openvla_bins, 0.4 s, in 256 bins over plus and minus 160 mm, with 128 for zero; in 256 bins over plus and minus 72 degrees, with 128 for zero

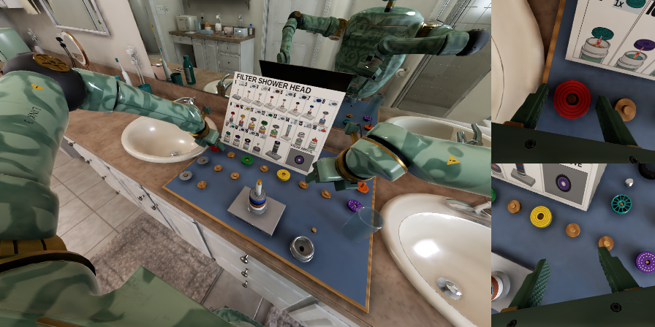R 211 41 459, -4 29 96, 100 -5 5, 64. L -129 -77 719, 26 34 90, 86 35 -37, 62. Base. Camera 493, 0 -70 -71

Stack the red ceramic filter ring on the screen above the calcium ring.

128 128 128 128 128 128 148 129 123 121 128 128 128 95 128 128 128
